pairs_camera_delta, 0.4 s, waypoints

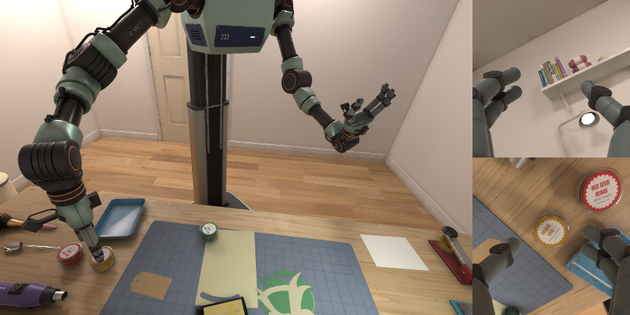R -343 206 520, -3 86 51, -71 -38 59, 70, tips 0 -44 146, 12 42 147, -12 43 147. L 370 -164 590, -12 -44 -89, -92 39 -6, 67, tips 0 43 146, 12 -42 147, -12 -42 147. Camera 542, 4 -86 -51

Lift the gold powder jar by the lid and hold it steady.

R: position x=+5 y=+35 z=+21 rotation rx=-0.4 ry=+3.9 rz=+2.6 grip=-10 thumb thumb_x=+0 thumb_y=+4 thumb_z=+0 index index_x=+0 index_y=-3 index_z=+0 middle middle_x=+0 middle_y=-3 middle_z=+0 | L: position x=+0 y=+0 z=+0 grip=+1 thumb thumb_x=+0 thumb_y=+1 thumb_z=+0 index index_x=+0 index_y=-1 index_z=+0 middle middle_x=+0 middle_y=+0 middle_z=+0
